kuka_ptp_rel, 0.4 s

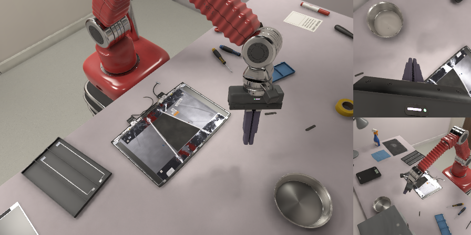R joints -3 29 89 -19 52 -117, 681 -33 90, 22 -25 -94, -76 -65 -1, 3. Camera 798 -412 720, -43 39 -82, 74 67 -6

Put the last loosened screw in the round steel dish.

PTP_REL {A1 3.03, A2 13.62, A3 -22.80, A4 2.83, A5 4.27, A6 -15.85}
GRIP(5.7)
